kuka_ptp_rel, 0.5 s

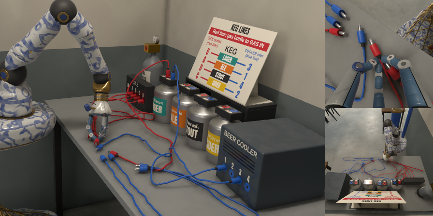R joints 47 36 35 129 -65 49 -53, 354 -189 778, -18 -37 -91, -9 93 -35, 3, tips 0 -6 148, 14 6 147, -5 3 145. Torso joints 464. Base. Camera -201 -1684 1478, 46 82 -33, 88 -47 6

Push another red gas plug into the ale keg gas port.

PTP_REL {A1 3.57, A2 -9.40, A3 6.00, A4 -1.22, A5 12.18, A6 4.61, A7 -10.97}
GRIP(0.0)
SET_thumb({thumb_x 0.0, thumb_y -3.8, thumb_z 2.1})
SET_index({index_x 3.7, index_y 2.6, index_z 2.3})
SET_middle({middle_x -4.3, middle_y 3.5, middle_z 3.6})
